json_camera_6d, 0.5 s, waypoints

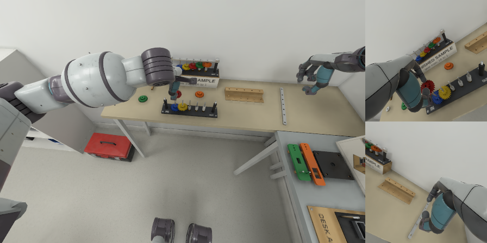R 475 -142 542, 0 54 84, 10 -84 54, 18, tips 24 31 134, 25 85 136, 9 54 93. L -33 -133 621, 0 50 87, -10 86 -50, 10, tips 24 -36 134, 26 -77 136, 9 -56 79. Base. Camera 577, 0 -54 -84
{"right": {"position": [0.475, -0.142, 0.542], "rotation": [-0.995, -0.090, 0.054, 0.105, -0.838, 0.536], "gripper": 0.018, "thumb": [0.024, 0.031, 0.134], "index": [0.025, 0.085, 0.136], "middle": [0.009, 0.054, 0.093]}, "left": {"position": [-0.033, -0.133, 0.621], "rotation": [0.995, 0.089, -0.052, -0.103, 0.862, -0.496], "gripper": 0.010, "thumb": [0.024, -0.036, 0.134], "index": [0.026, -0.077, 0.136], "middle": [0.009, -0.056, 0.079]}, "base": [0.000, 0.000, 0.000]}

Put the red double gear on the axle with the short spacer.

{"right": {"position": [0.475, -0.142, 0.542], "rotation": [-0.995, -0.090, 0.054, 0.105, -0.838, 0.536], "gripper": 0.018, "thumb": [0.024, 0.031, 0.134], "index": [0.025, 0.085, 0.136], "middle": [0.009, 0.054, 0.092]}, "left": {"position": [0.031, -0.116, 0.641], "rotation": [0.978, 0.164, -0.131, -0.206, 0.864, -0.460], "gripper": 0.000, "thumb": [0.025, -0.048, 0.129], "index": [0.028, -0.065, 0.131], "middle": [0.009, -0.056, 0.079]}, "base": [0.001, 0.000, 0.000]}
